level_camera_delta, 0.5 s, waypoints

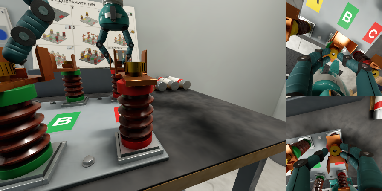R -88 -6 396, 1 100 1, 99 -1 16, 28, tips 0 -23 145, 12 22 147, -12 22 147. L -148 -11 116, 0 100 -1, 73 0 68, 16, tips 0 16 144, 12 -17 146, -12 -17 146. Base. Camera 143, 0 29 96, 100 0 0

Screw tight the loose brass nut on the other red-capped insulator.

R500500500500498500501t500501500i500500500m500499500 L500501500500500500513t500506502i500496501m500495501 B500500500
